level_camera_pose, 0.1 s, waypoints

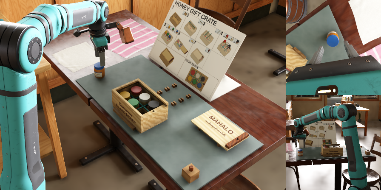R -179 835 1277, 0 100 0, -37 0 93, 66. Camera 934, 0 63 78, 100 -1 0
R455709569500600500463500593066

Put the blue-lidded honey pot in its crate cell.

R456710569
